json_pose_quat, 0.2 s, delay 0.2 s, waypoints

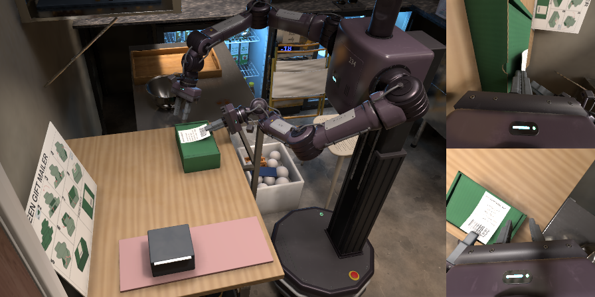R 649 -235 120, 29 24 -93, 64 -77 0, 36. L 554 -157 96, 94 4 -34, 34 1 94, 0. Base. Camera 756 940 955, -18 -74 -65, -98 21 3
{"right": {"position": [0.649, -0.235, 0.120], "rotation": [0.066, -0.922, -0.335, -0.181], "gripper": 0.036}, "left": {"position": [0.554, -0.157, 0.096], "rotation": [0.398, 0.568, 0.589, 0.415], "gripper": 0.000}, "base": [0.000, 0.000, 0.000]}

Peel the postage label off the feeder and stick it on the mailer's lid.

{"right": {"rotation": [0.068, -0.922, -0.335, -0.182]}, "left": {"position": [0.554, -0.155, 0.095], "rotation": [0.397, 0.569, 0.590, 0.414]}, "base": [0.001, 0.000, 0.000]}
